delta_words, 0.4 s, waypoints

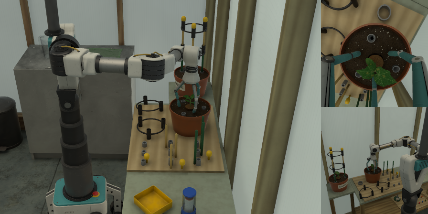R 156 1126 1838, 0 100 0, 99 0 -17, 92, tips 0 -53 199, 46 26 200, -45 26 200. Base. Camera 2074, 0 52 85, 100 0 0

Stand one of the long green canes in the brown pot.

R left 1 up 79 near 1 open 1t500500500i500500500m500500500 B500500500
